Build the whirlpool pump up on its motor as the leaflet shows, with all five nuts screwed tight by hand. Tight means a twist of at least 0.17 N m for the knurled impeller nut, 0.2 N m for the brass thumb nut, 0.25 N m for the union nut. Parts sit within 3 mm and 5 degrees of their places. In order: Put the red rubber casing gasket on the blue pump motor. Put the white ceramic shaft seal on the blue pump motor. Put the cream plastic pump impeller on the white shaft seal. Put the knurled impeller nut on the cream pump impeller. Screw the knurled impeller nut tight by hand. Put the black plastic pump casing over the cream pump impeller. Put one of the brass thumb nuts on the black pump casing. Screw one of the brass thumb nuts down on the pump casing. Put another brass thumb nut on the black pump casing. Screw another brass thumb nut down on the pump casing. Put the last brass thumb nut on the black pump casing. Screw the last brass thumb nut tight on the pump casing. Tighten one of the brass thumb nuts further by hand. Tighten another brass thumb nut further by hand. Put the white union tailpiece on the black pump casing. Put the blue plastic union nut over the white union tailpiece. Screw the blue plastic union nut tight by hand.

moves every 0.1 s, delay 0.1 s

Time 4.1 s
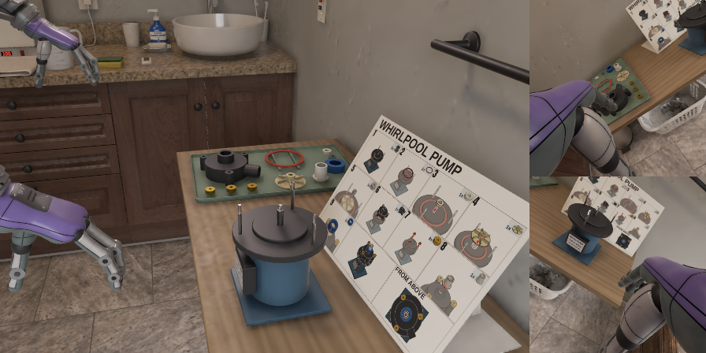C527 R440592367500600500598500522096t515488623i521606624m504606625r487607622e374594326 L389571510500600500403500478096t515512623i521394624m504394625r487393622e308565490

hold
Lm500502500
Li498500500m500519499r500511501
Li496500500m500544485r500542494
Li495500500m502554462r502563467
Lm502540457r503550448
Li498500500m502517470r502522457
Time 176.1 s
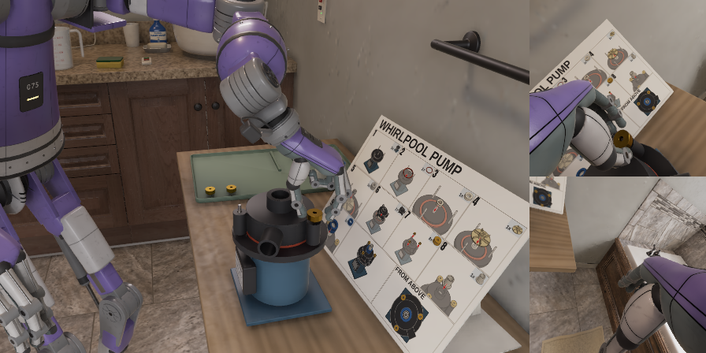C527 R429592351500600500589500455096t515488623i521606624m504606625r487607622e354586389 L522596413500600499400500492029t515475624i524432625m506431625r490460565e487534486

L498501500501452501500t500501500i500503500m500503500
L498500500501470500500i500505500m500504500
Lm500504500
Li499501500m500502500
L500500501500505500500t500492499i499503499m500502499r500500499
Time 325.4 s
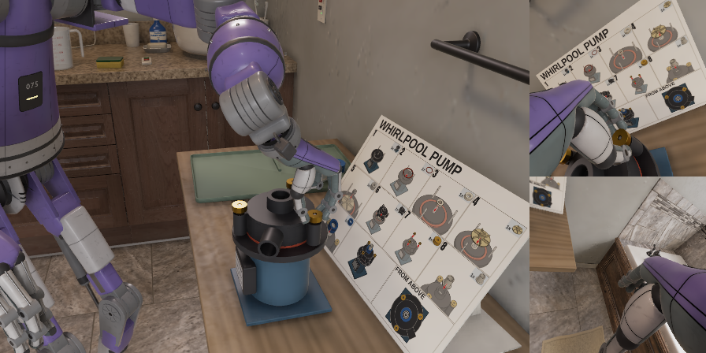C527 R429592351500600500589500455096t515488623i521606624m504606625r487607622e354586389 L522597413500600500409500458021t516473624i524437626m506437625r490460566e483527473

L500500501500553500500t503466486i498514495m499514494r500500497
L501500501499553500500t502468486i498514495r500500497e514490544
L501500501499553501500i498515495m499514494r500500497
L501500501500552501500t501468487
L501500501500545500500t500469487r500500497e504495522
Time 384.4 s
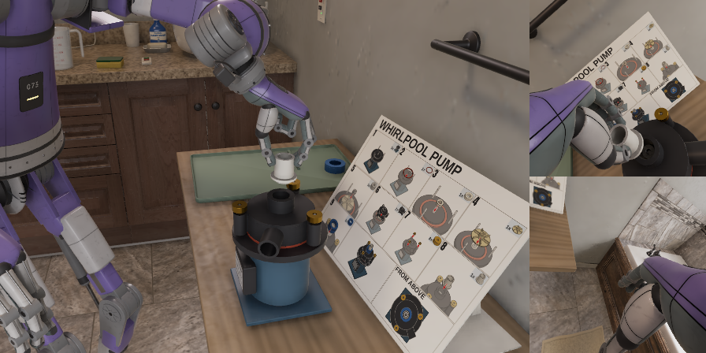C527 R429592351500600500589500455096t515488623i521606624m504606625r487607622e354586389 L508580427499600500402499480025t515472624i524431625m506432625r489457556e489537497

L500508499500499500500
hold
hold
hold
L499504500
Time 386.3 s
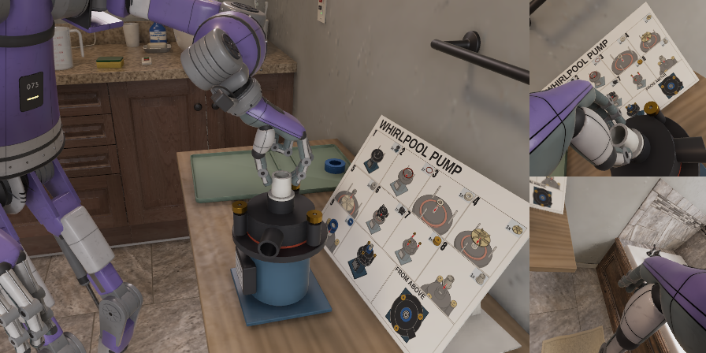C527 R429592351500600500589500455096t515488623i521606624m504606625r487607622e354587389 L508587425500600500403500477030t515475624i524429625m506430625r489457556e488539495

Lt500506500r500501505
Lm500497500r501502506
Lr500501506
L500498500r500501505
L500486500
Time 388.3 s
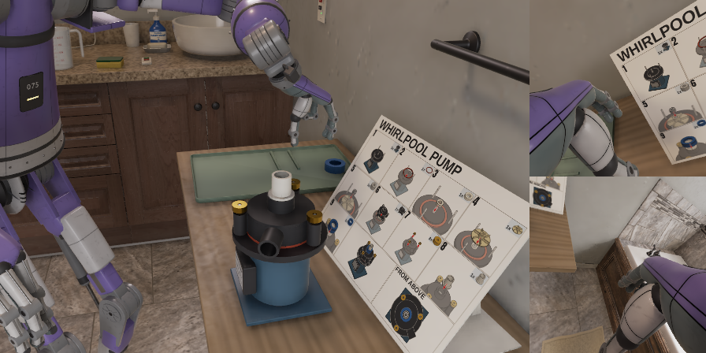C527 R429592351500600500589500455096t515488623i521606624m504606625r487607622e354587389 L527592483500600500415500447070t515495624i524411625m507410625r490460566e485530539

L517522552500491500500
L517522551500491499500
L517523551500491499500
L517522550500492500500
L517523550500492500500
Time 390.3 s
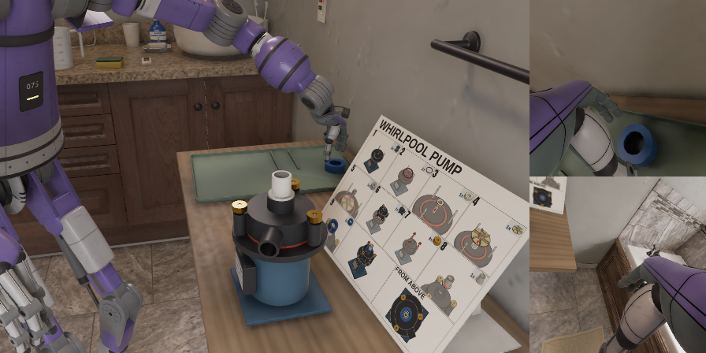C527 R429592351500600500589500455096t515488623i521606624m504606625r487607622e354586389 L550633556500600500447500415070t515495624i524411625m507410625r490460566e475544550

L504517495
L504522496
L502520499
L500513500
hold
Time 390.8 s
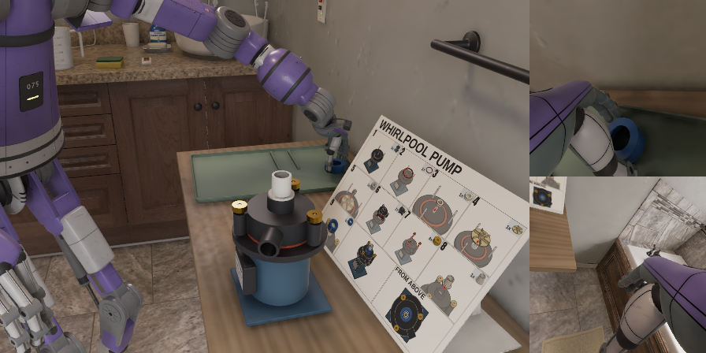C527 R429592351500600500589500455096t515488623i521606624m504606625r487607622e354586389 L551642555499600500447500415070t515495624i524411625m507410625r490460566e477549544

hold
L500500500t500495500i500503500m500503500
Lt500493500i500509500m500509500
Lt500493500i500505500m500511500
Lt500494500i500505500m500505500
Lt500495500i500504500m500500501
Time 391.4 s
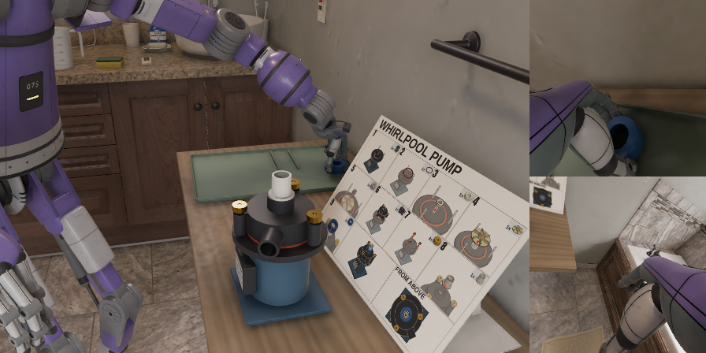C527 R429592351500600500589500455096t515488623i521606624m504606625r487607622e354586389 L551642555500600500447500415056t515489624i524418625m507419625r490460566e477550543

Lt500493500i499504500m500503500r500500499
Lt501485499i499507500m500508499r500500497
Lt501478497i499510499m499512497
Lt501479497m499511497r500500497
L500496500t501479497i499511499m500512498r500500497
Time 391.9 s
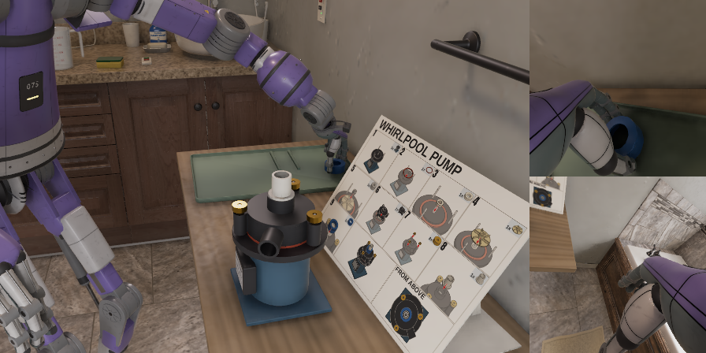C527 R429592351500600500589500455096t515488623i521606624m504606625r487607622e354586389 L551642555500600500447500415052t515487624i524420625m506420625r490460563e477550543

L500492500t501481497i499510499m500511498e502491506
L501485500t501482497i499509499m500510498r500499497
L500482500t501483498i499508499m500509498r500499497
L500486501t501485498i499507499m500508498
Lt501486498r500499497
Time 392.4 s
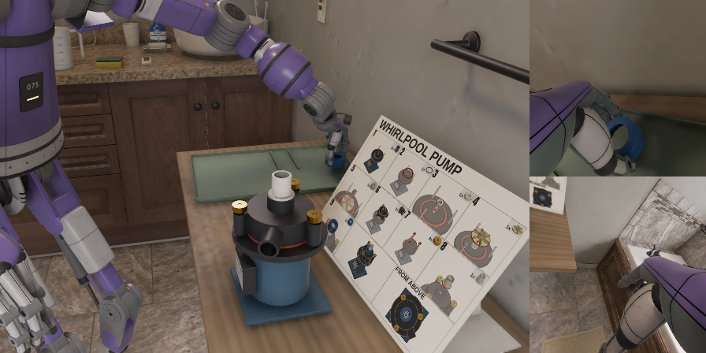C527 R429592351500600500589500455096t515488623i521606624m504606625r487607622e354587389 L551636555500600500447500415052t515487624i524420625m506420625r490459559e477546546

L500500499m500507498
Lt500486499i500506500m500507499
L500498498r500499499
L497489493
L495478484500499500500
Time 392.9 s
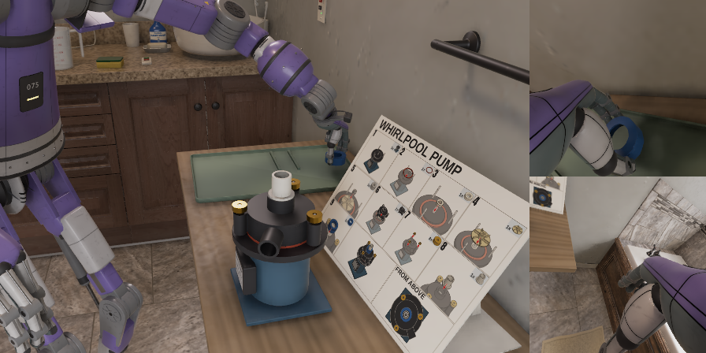C527 R429592351500600500589500455096t515488623i521606624m504606625r487607622e354587389 L551635554500600500447500415053t515488624i524420626m506420625r490457556e477545547

L491470473500498500500i499506499
L488469463t501487498
L485470458500498500500
L485471455t501487499e504488499
L485473455499498501500e507490494
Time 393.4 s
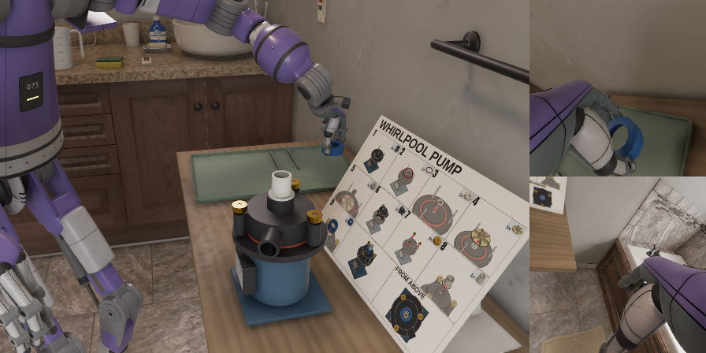C527 R429592351500600500589500455096t515488623i521606624m504606625r487607622e354587389 L546620538501600500450501414053t515488624i524420625m506420625r490457556e476538553

L484473453499498501500
L484475453500498501500
L484475451500498501500
L484477453500498501500t502486498
L483477451500498501500e513497477
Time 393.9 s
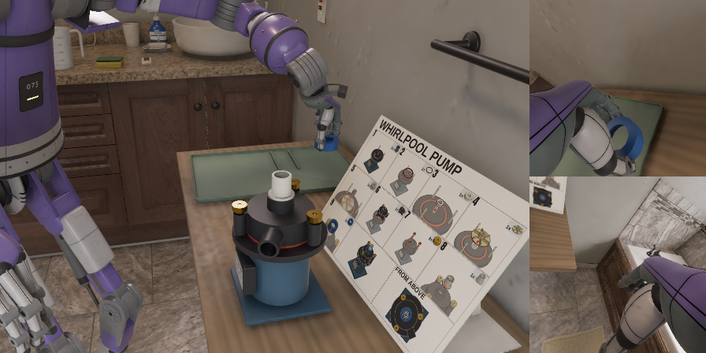C527 R429592351500600500589500455096t515488623i521606624m504606625r487607622e354586389 L538607514500600500453500412053t515488624i524420625m506420625r490457556e480535548

L484477452500498501500e513496474
L484477451500498501500e513497471
L484478451500498500500e512499469
L483479451500498500500e512498466
L483479451e513490461
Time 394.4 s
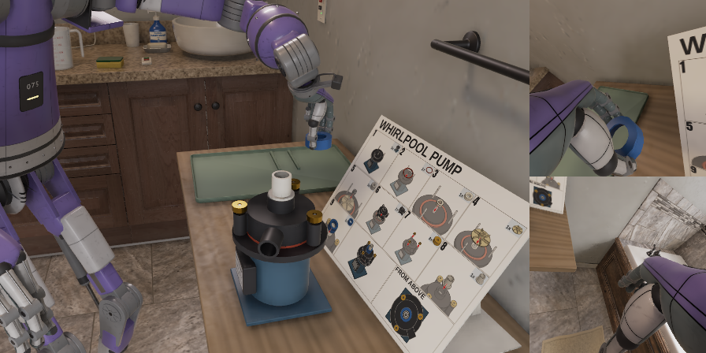C527 R429592351500600500589500455096t515488623i521606624m504606625r487607622e354586389 L530595490501600500456500410053t516488624i524420625m506420626r490457556e486534535

L484479450500498501500t500486499e512480459
L484480451500498501500e511474456
L484480452500498501500e508471454
L483481451500498500500e504470452
L484481451500498500500e499469451
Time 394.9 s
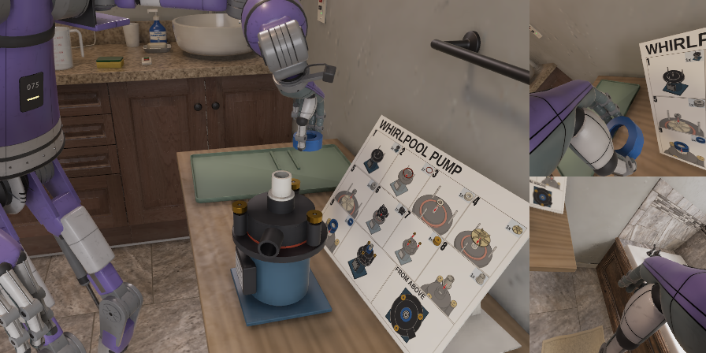C527 R429592351500600500589500455096t515488623i521606624m504606625r487607622e354587389 L522585465500600500459500409053t516488624i524420625m506420626r490457556e492524514

L483483450e495471449
L483483449500498501500e490472447
L482485450e485474446
L483487450499498500500e482484449
L485493455e483499456
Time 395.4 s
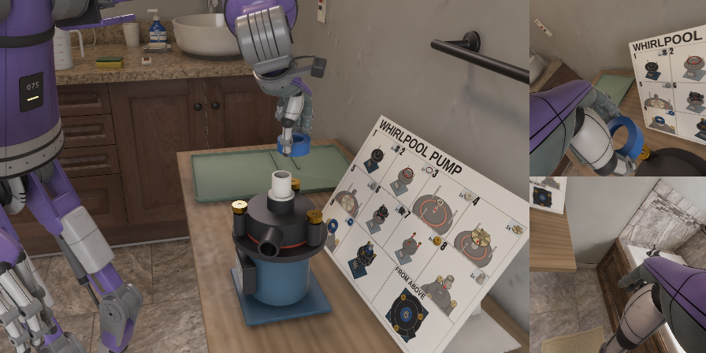C527 R429592351500600500589500455096t515488623i521606624m504606625r487607622e354587389 L513576439500600501462500408053t515488624i524420625m506420626r490457556e488509487

L486499460499499500500e484508461
L492508475500499500500t499487498m500507498e488510474
L496513487
L499511496
hold
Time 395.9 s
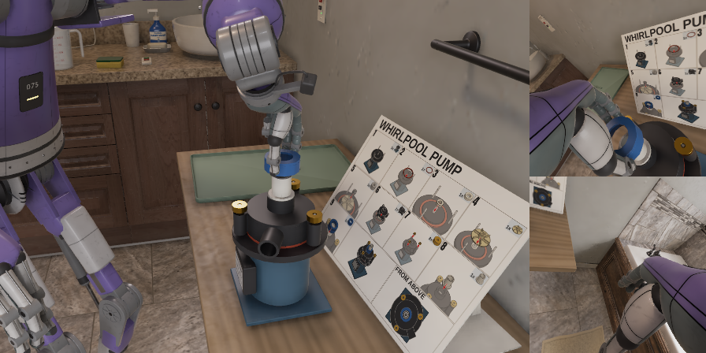C527 R429592351500600500589500455096t515488623i521606624m504606625r487607622e354587389 L508579424499600500464500407053t514488624i524420625m506420625r490457556e481512470

L500501501t501486499
hold
L500501500t502485499m500508499
L500506500i499507500
L500513501m500508498
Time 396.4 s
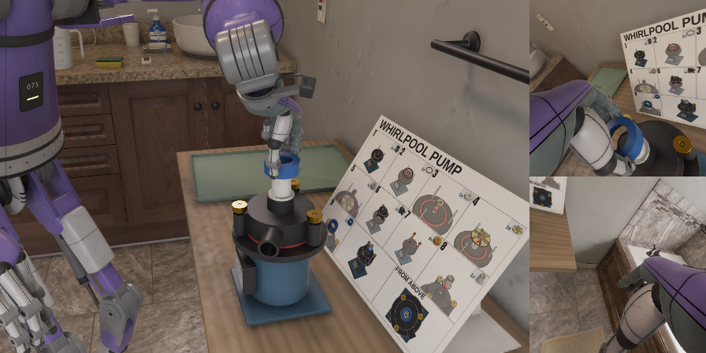C527 R429592351500600500589500455096t515488623i521606624m504606625r487607622e354587389 L508580424500600500464500407053t515488624i524420625m506420625r490457556e481513470

L500517501t501486498
L500516500
L499517500
L500516500
L500516500t501487499i500506499m500507499
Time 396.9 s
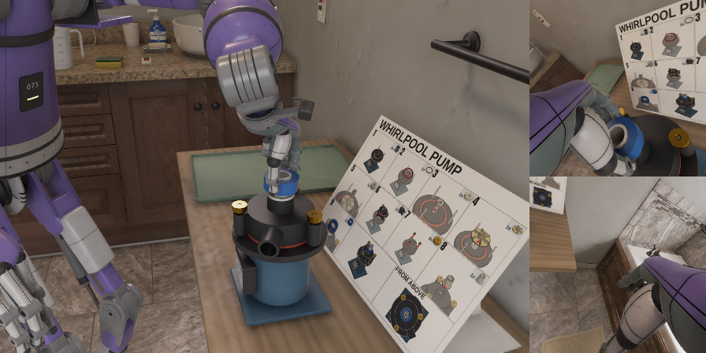C527 R429592351500600500589500455096t515488623i521606624m504606625r487607622e354587389 L508588425500600500464500407053t515488624i524420626m506420625r490457556e481517469

L500514500
L500509500i499505499
hold
hold
L500501500500523499500e507488511
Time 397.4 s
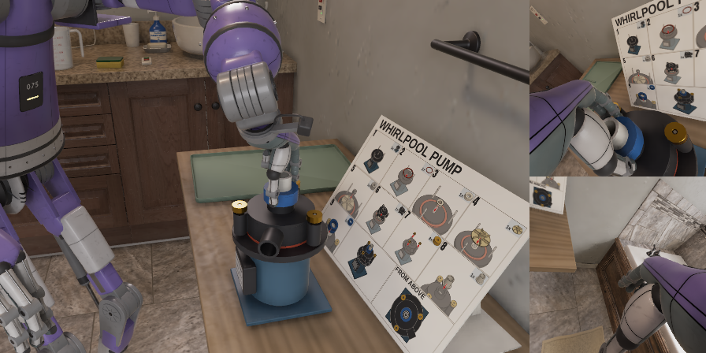C527 R429592351500600500589500455096t515488623i521606624m504606625r487607622e354586389 L508592425500600500464500407053t515488624i524420625m507420625r490457556e481521469

L500501499500546499500
L500501500500559500500t501488499i500505500m500506499
L500501500500558501500e517486540
L500501500500559500500
L500501500500558500500
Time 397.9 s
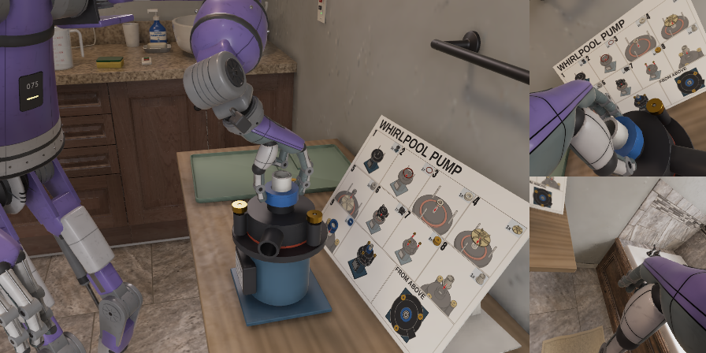C527 R429592351500600500589500455096t515488623i521606624m504606625r487607622e354586389 L508592425500600500407500463053t515488624i524420625m506420625r490457556e487513481

L499501500500559500500e511490548
L499501500500558500500e507490545
L499501500500559501500t500489499
L499501500500557501500e501488534
L499501501499544501500
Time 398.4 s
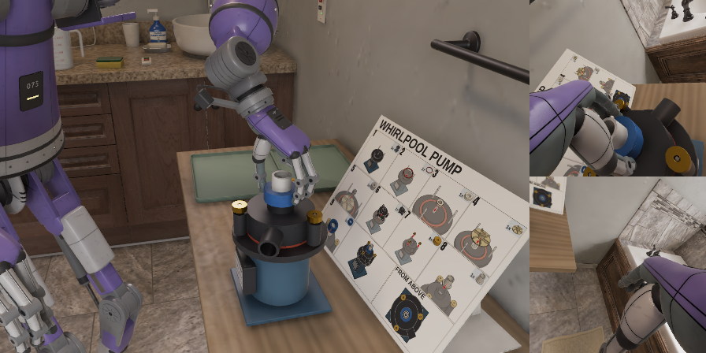C527 R429592351500600500589500455096t515488623i521606624m504606625r487607622e354586389 L508593424500600501421500561053t515487624i524420626m506420625r490457556e491508504

L499501501499531501500
L499501501500523501500
L499501501500522500500t501489499i500507499m500508498e497484493
L499501501500521501500e496483487
L500501500500520500500t502489499
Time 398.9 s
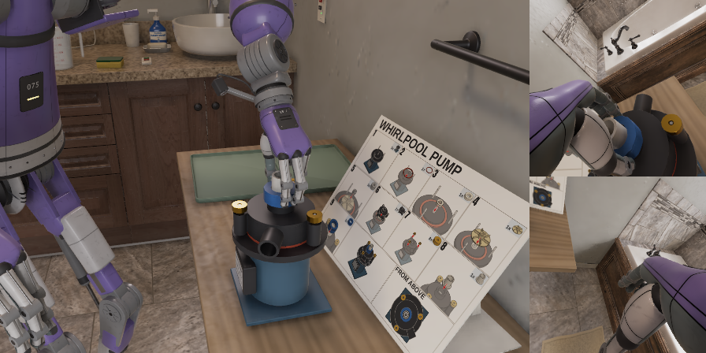C527 R429592351500600500589500455096t515488623i521606624m504606625r487607622e354587389 L508593425501600500462500593053t514487624i524419625m506419625r490457556e490502508

L500500500500518500500m500509498
L500500500500517500500t503488499
L500500500500517501500i499506500e507541523
L499500500500518500500
L499500501500518500500t501487499e502533511
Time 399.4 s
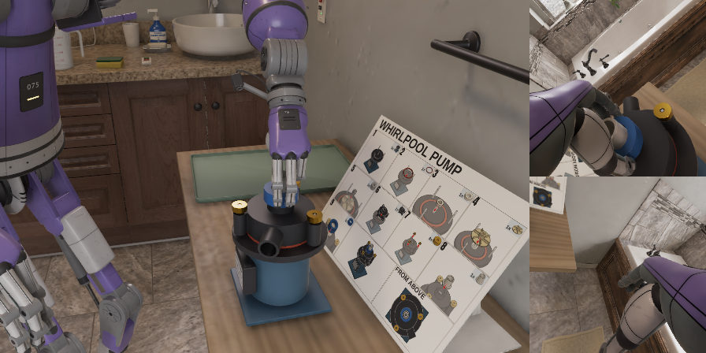C527 R429592351500600500589500455096t515488623i521606624m504606625r487607622e354587389 L508593425500600500493500600053t515487624i524420625m506420625r490457556e492508511

L499500501500517500500
L500500501500511501500
hold
L499500500500501500500
hold
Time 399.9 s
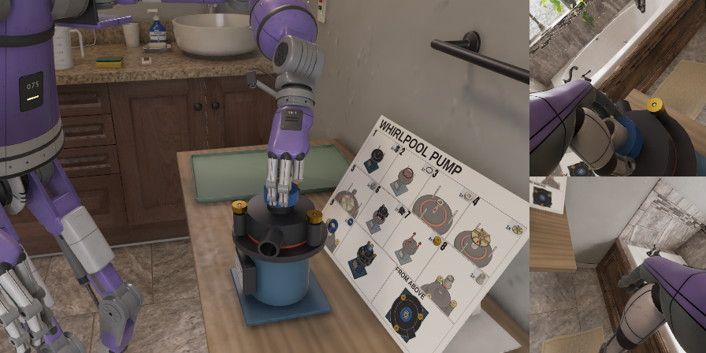C527 R429592351500600500589500455096t515488623i521606624m504606625r487607622e354586389 L508593425500600500513500599053t515487624i524420626m506420625r490457556e492519514

Lt501491499i500505499m500506499
L500500500t501496500i500502500m500502500
L501500500500498500500t500501500i500499500m500499500
L501500499500490500500t500501500i500499500m500499500
L501500500500482500500t500501500i500498500m500498500
L501500500500477500500t500502500i500497500m500498500e499469493
L501500500500475500500t500503500i500497500m500497500e498468489
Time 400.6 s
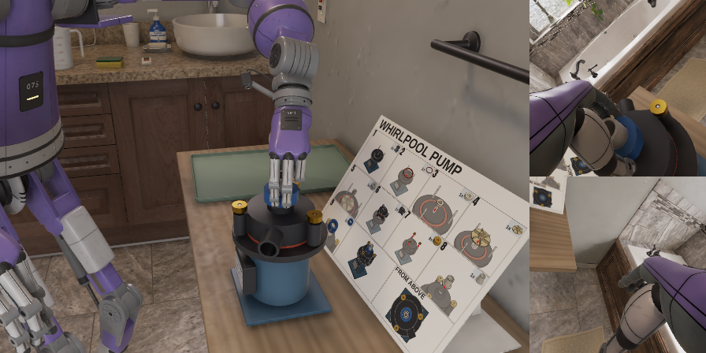C527 R429592351500600500589500455096t515488623i521606624m504606625r487607622e354586389 L508593425500600500501500600056t514489624i524418625m506418625r490457556e492516514

L500500500500475500500m500498500e497475492
L499499500500474500500r500502505
L499500500500474500500r500503506
L501500500500474500500r500502507
L501500500500473500500r500500505
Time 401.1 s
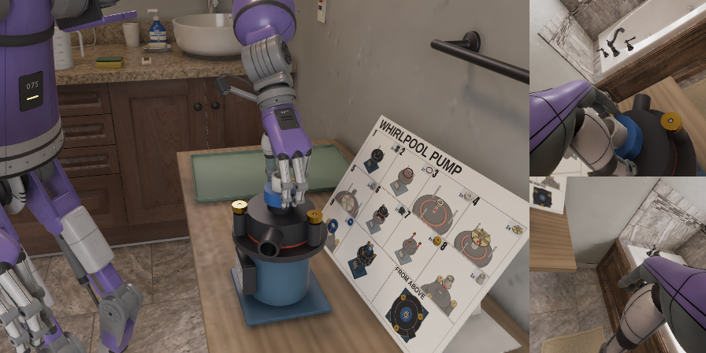C527 R429592351500600500589500455096t515488623i521606624m504606625r487607622e354586389 L508593425500600501458499591062t514492624i524415625m506415625r490459560e491506511

L501500499500464500500r500500504e502513491
L500500499500452500500
L500500499500444499500e499510465
L500499499500441499500
L500500500501440499500e493510452
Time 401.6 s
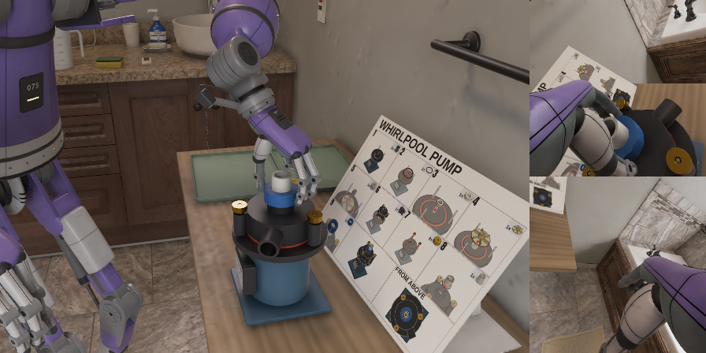C527 R429592351500600500589500455096t515488623i521606624m504606625r487607622e354587389 L508593425499600500409499542062t514492624i524415625m506415625r490460565e492513504

L500501501501441500500
L499500500501442500500e487514453
L498501500501442501500t501499500
L499501500501442501500
L499501500501442500500i500501500m501501500e480519462
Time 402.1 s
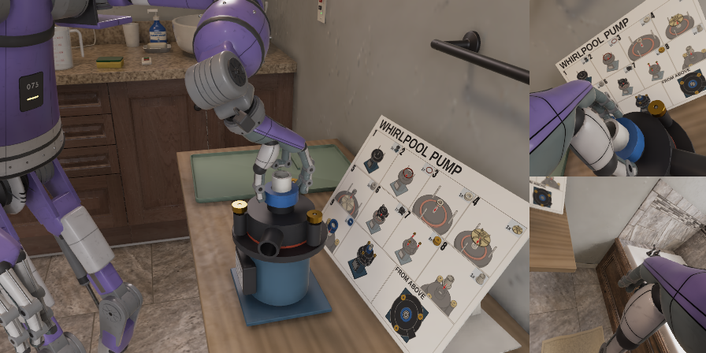C527 R429592351500600500589500455096t515488623i521606624m504606625r487607622e354586389 L509592425500600499418500442062t515492624i524415625m506415625r490460566e487520481

L499501500501458500500t500495500i500505500m501505500
L499500500500481500500
Lt500495500i500504500m500504500
L500500501500501500500i500501500m500501500
L500500500500517500500t501486499i499505499m499505499r500499498
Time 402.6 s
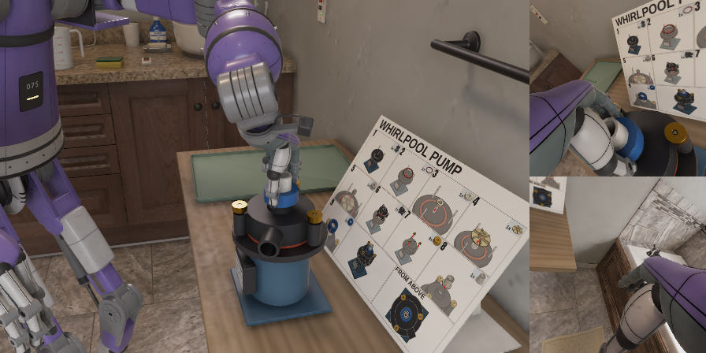C527 R429592351500600500589500455096t515488623i521606624m504606625r487607622e354586389 L508593425500600500464500407055t515490624i524420625m507419625r490460566e481526471

L500500499500539500500t501476497i499510499m499509498r500500497e513486523
L501500500500554500500m500510498r500500497
L501500501500558500500i499511499m500511498r500500497e517479538
L501500501500558500500t500481497i499509499m500510498r500500497
L501500501500559500500t500484498i499507499m500508499e513483544
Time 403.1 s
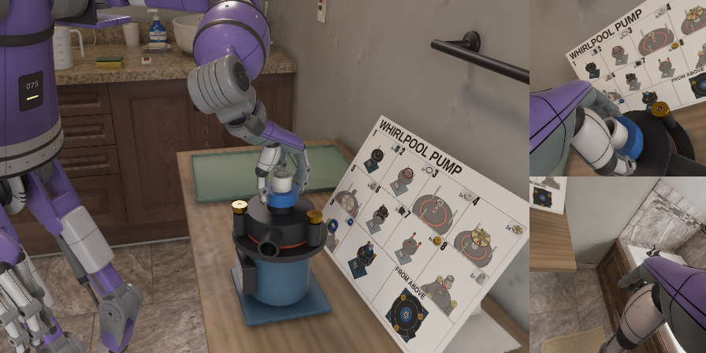C527 R429592351500600500589500455096t515488623i521606624m504606625r487607622e354586389 L508593424500600500414500448052t516487625i524421625m506420625r490460562e487519482

L501500501500559500500t499486498i500506499m501506499r500499497
L500500501500558500500t499488498i500505499m501505499e508488548
L500501500499559500500t498488499i500505500r500499497
L500500500499558501500t498489499r500499498e502490538
L501500501500550501500
